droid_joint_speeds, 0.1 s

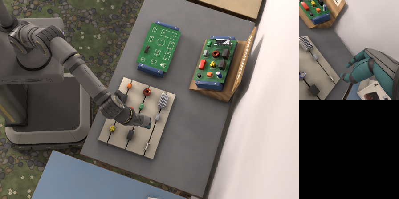R joints 40 37 -13 65 36 53 -51, 499 -372 185, 0 0 -100, 98 -22 0, 10, tips 13 23 105, 13 55 106, 5 37 62. Torso joints 498. Base. Camera 437 -818 1687, 6 34 -94, 100 -6 4

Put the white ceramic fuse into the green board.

[-0.01, 0.52, -0.01, -0.17, 0.06, -0.43, 0.16, 0.98, 0.000, 0.012, 0.000, 0.000, 0.000, 0.000, 0.000, 0.000, 0.000, 0.000, 0.000, 0.000, 0.00]
